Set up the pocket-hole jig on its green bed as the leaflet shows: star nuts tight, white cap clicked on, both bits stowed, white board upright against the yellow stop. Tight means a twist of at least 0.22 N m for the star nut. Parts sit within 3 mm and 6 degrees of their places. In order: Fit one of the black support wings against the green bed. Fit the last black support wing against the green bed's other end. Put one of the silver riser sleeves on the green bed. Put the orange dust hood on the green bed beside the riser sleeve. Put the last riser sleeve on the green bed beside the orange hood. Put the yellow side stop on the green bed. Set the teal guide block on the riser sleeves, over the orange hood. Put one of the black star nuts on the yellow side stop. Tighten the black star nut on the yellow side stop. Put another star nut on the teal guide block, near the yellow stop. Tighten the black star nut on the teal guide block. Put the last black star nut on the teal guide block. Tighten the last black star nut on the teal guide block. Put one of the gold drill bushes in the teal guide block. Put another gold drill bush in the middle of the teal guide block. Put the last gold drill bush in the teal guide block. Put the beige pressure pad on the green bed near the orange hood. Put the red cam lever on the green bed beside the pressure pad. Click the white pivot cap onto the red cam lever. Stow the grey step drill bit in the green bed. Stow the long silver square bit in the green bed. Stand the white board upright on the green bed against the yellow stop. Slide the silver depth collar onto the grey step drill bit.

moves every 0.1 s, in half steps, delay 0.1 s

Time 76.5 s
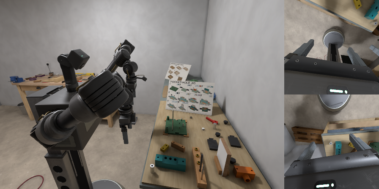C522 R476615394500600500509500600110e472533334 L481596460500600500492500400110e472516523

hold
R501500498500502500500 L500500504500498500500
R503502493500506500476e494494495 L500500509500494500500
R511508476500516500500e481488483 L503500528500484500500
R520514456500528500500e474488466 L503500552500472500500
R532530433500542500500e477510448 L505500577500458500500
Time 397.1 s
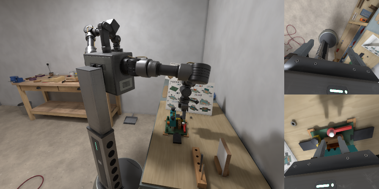C522 R574646478500600500476500403040e573548425 L441554610500600500599500488110e379478625

hold
B499500499
B495500491
B488500478
B479501462
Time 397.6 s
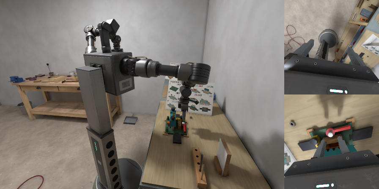C522 R571646471500600500473500404040e570548420 L443554609500600500599500484110e380478624

R497500492 L498496490 B471501448
L497496488 B465502438
R495498491 B461502430
L498500499 B458503424
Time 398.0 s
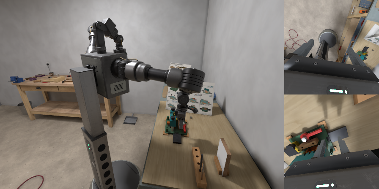C522 R556646440500600500458500409040e545548388 L451554595500600500595500469110e392478621

B457503423
B458503425
B461503432
B466502440
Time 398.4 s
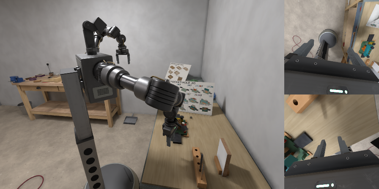C522 R524646399500600500438500422040e505548354 L458554574500600500585500447110e407478615

B472502451
R504500506 B480501465
B488501480
L504502506
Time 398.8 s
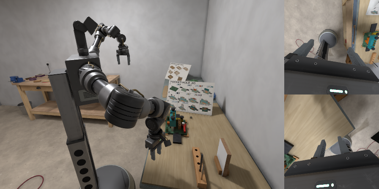C522 R509646386501600500431501427040e482548340 L459554566501600500580500440110e413478610

R505500504 L503502508
hold
R502500501
hold
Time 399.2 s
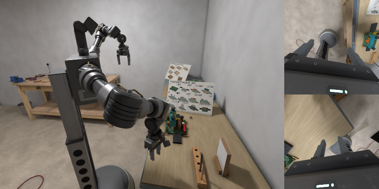C522 R510646387500600500431500427040e483548341 L460554568500600500580500440110e413478611

hold
hold
hold
hold
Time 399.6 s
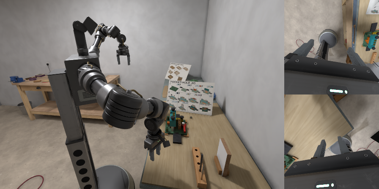C522 R510646386500600500431500427040e482548341 L459554567500600500580500440110e413478611

R504488500
R510476498500502500500
R532466493500508500500
R556464488500516500500
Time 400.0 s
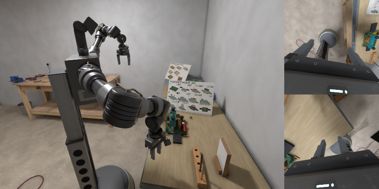C522 R512642386500600500430500429040e482547340 L459554567500600500580500440110e413478611

R590464481500524500500
R616468478500530500500
R632470474500534500500
R638470472500538500500
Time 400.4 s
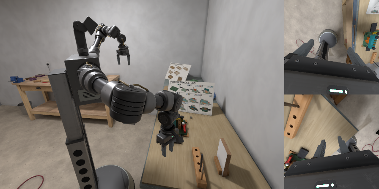C522 R535636381500600500417500445040e489545345 L459554567500600500580500440110e413478611

R633470473500536500500e572484559 Le500500500
R623472475498534499500e573474566 Le500500500
R609474477498528499500e567476566
R590478481498524499500e556478565
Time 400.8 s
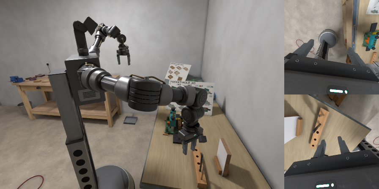C522 R555631377500600501408500462040e502541357 L460554567500600500580500440110e413478611

R566486486498518499500e543486555
R546490490498512499500e532488541
R526494492498506499500
R513496495
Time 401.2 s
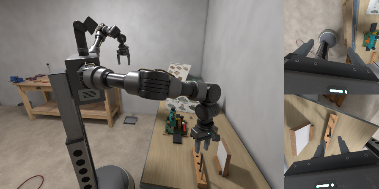C522 R565629375499600500404500470040e509539365 L460554567500600500580500440110e413478611

hold
hold
R500500500500502500500
hold
hold
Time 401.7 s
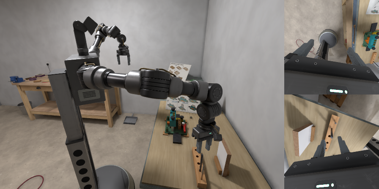C522 R566629375500600500404500471040e509539366 L459554567500600500580500440110e413478611

hold
R499504502
R499512502499498497500
R499528502
R499544502
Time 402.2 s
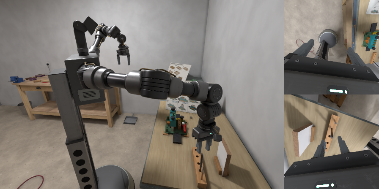C522 R566630375500600500404500471040e509540366 L459554567500600500580500440110e413478611

R500554500
R500556500500500500482
R500548500
R500538500
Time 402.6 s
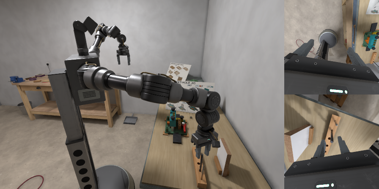C522 R566641375500600500404500471032e510546367 L460554567500600500580500440110e413478611

R500522500
R498512499
hold
hold
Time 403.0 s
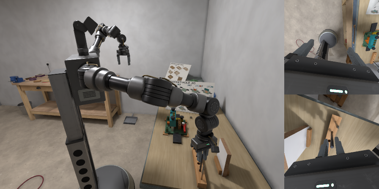C522 R566644375500600500404500471022e511548368 L459554567500600500580500440110e413478611

hold
R500498500500500500478
hold
hold
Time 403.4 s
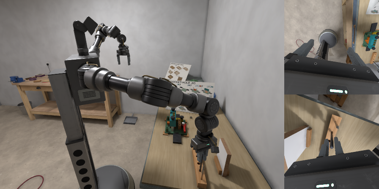C522 R566644375500600500404500471009e511548368 L459554567500600500580500440110e413478611

hold
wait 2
R502490501
R500478500
R500450500
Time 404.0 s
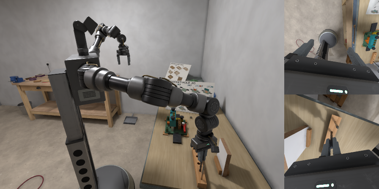C522 R566642375500600500404500471009e511547368 L459554567500600500580500440110e413478611

R499426502
R495418506500498500500
R485432518500492500500
R469460539500482500500
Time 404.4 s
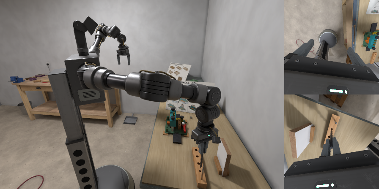C522 R564628377501600500405501468009e508540364 L459554567500600500580500440110e413478611

R453482564500470500500e483478479
R437496595499458502500 Le500502500
R429500617499448502500
R429502632499442502500e514496517
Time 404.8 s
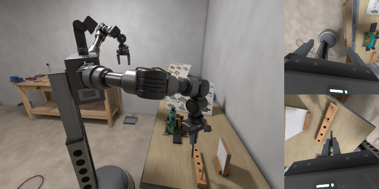C522 R554627392501600499415500447009e506538362 L459554567500600500580500440110e413478611

R434498639502440501500e525490533
R444498642502440501500e538490552
R451502642501440503500e549482577
R462500646499440502500e556474598
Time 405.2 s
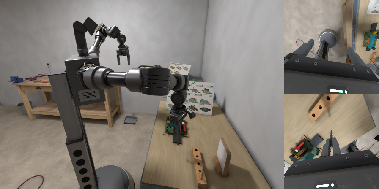C522 R542627421501600499446500416009e512536371 L459554567500600500580500440110e413478611

R471502647499440502500e557478616
R481498647500442500500e551488620
R488498642500444500500e544494621
R495500627500452500500e534498610
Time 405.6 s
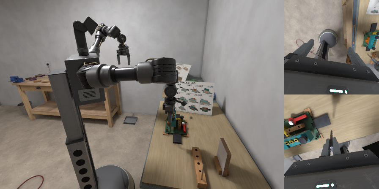C522 R539627445501600499477499403009e522533393 L459554567500600500580500440110e413478611

R501500610502458501500e524496603
R503502585502468501500
R505502562500476500500
R502508538500486500500
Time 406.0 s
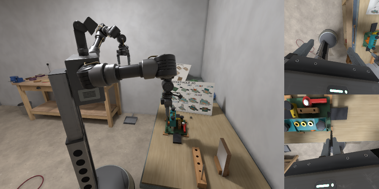C522 R539628464501600499501499400009e526532410 L459554567500600500580500440110e413478611

R502512521500492500500
R501512507
R502508501
hold
